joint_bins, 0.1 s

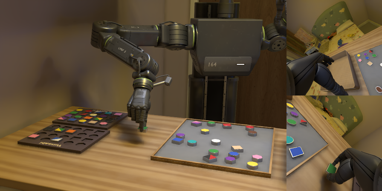R joints 107 75 -122 113 52 -55 69, 513 -367 56, 0 0 -100, 96 -27 0, 14, tips 13 21 105, 12 57 106, 5 37 55, -8 35 50, -18 34 45. L joints 145 24 -115 95 106 -72 65, 510 55 373, 0 0 -100, -100 0 0, 81, tips 13 10 103, 18 -89 104, 3 -90 105, -11 -90 102, -24 -88 86. Torso joints 620. Base. Camera 1631 -427 415, -97 5 -23, 5 100 1

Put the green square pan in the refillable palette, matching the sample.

127 134 130 118 136 133 112 0 128 128 128 128 128 128 128 128 128 128 128 128 128 128 128 128 128 128 128 128 128 128 255 128 128 128 128 128 128 128 128 128 128 128 128 128 128 128 128 128 128 128
